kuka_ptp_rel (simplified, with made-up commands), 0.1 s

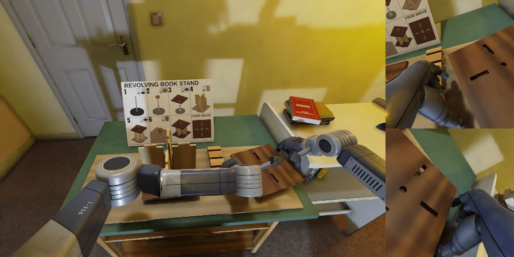R joints 75 74 -90 84 68 -50 -7, 545 -419 59, 5 -17 -98, 97 26 0, 61, tips 14 -5 124, 15 98 126, 6 43 74, -10 41 66, -21 39 59. L joints -16 71 -87 73 30 -82 114, 473 -201 56, 8 -31 -95, -97 -26 0, 61, tips 15 5 125, 15 -98 126, 6 -44 74, -10 -40 66, -21 -39 60. Torso joints 534. Base. Camera 118 -8 605, 76 -5 -64, -7 -100 0

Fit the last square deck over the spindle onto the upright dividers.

R: PTP_REL {A1 -0.12, A2 -0.84, A3 0.80, A4 -1.23, A5 2.70, A6 -0.43, A7 -1.61}
R: GRIP(60.6)
R: SET_thumb({thumb_x 0.4, thumb_y 0.9, thumb_z 0.9})
L: PTP_REL {A1 -1.04, A2 0.25, A3 -0.05, A4 -1.33, A5 0.37, A6 -0.55, A7 -0.82}
L: GRIP(60.3)
